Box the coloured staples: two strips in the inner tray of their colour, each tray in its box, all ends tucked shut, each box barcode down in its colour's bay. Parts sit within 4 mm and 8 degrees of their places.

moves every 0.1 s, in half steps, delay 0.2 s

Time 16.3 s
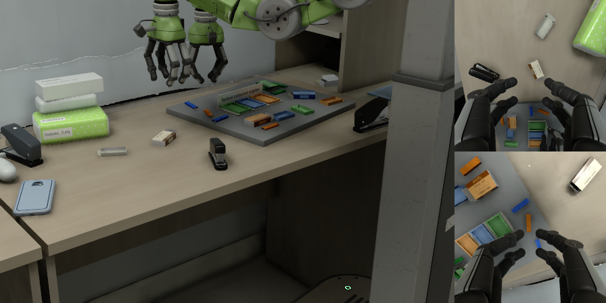C523 R484619673500600500404500472018t518483647i518517647m482517647r482483647e561561663 L463606628500600500432500573044t518530647i518471647m482471647r482529647e530561593

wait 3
R504498501 L504498501
hold
hold
R504498499
hold
R502500500
R502508500e498508500 L502508500e498516500
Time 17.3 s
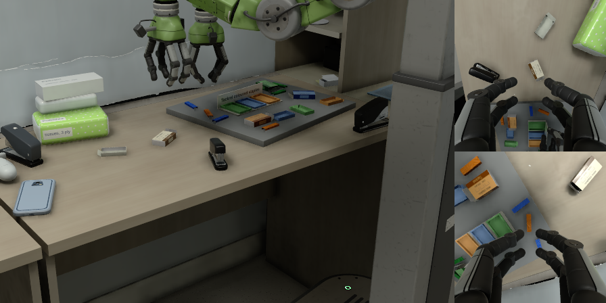C523 R485619673500600500404500472018t518483647i518517647m482517647r482483647e562561663 L463606628500600500432500573044t518530647i518471647m482471647r482529647e530561593

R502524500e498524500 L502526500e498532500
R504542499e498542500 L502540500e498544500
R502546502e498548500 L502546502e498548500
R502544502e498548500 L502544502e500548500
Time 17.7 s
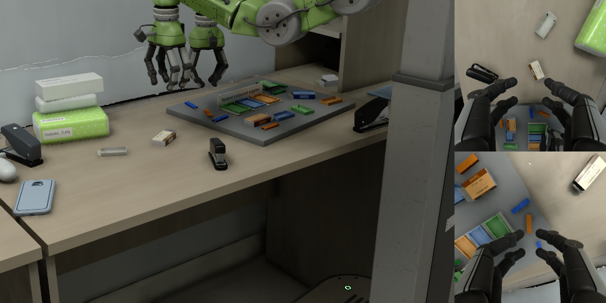C523 R485623673500600500404500472018t518483647i518517647m482517647r482483647e562563663 L463610628500600500432500573044t518530647i518471647m482471647r482529647e529565593

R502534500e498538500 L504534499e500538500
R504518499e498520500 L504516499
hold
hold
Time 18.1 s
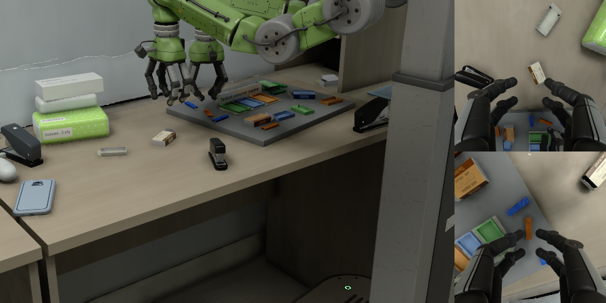C523 R485631673500600500404500472018t518483647i518517647m482517647r482483647e562573663 L463619628500600500432500573044t518530647i518471647m482471647r482529647e529574593

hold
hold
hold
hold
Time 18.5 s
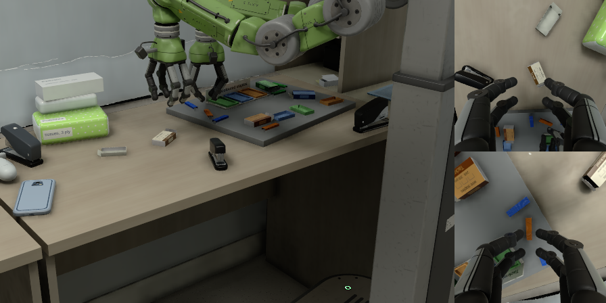C523 R485632673500600500404500472018t518483647i518517647m482517647r482483647e562573663 L463619628500600500432500573044t518530647i518471647m482471647r482529647e529575593

R504504497
R505510495
R507518493
R507524491500498500500
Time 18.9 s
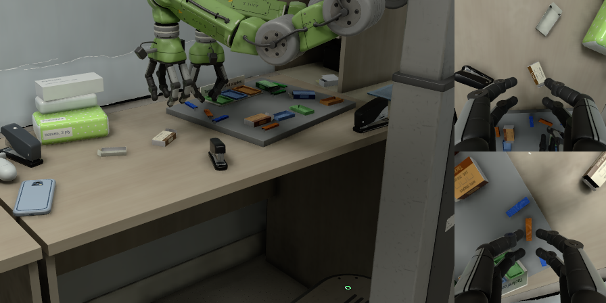C523 R485632673500600500404500472018t518483647i518517647m482517647r482483647e562574663 L463619628500600500432500573044t518530647i518471647m482471647r482529647e529575593

R507526493
R507524493
R505522495
R504518497
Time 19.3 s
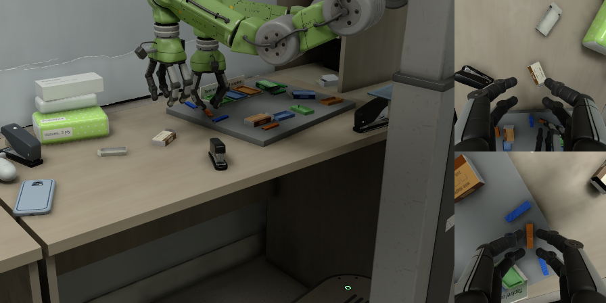C523 R486638672500600500404500472018t518483647i518517647m482517647r482483647e563575662 L463619628500600500432500573044t518530647i518471647m482471647r482529647e529575593

R502514500
R502508500
hold
hold
